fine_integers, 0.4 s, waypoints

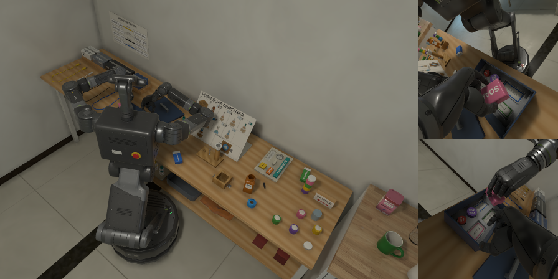R 403 21 133, -13 5 -99, 22 98 2, 28, tips 15 17 124, 15 77 125, 7 43 74, -10 40 66, -22 39 60. L 420 181 146, 14 11 -98, 79 59 18, 31, tips 16 -16 124, 16 -77 125, 6 -45 62, -10 -43 56, -22 -42 51. Base. Camera -1051 -477 1482, 69 4 -72, 13 -99 8
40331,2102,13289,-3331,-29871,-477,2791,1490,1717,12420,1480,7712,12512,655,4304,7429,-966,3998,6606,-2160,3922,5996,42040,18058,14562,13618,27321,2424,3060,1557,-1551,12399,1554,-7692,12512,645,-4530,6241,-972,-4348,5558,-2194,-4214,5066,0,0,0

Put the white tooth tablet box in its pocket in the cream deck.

47490,-4499,12334,-12378,-27897,-799,2890,1504,1685,12420,1483,7758,12511,654,4306,7442,-968,4000,6622,-2144,3922,6000,41229,12428,14601,20533,21698,2347,1512,1706,-3356,12096,1711,-5933,12203,650,-4452,6319,-980,-4283,5583,-2162,-4215,5066,-14,6,5
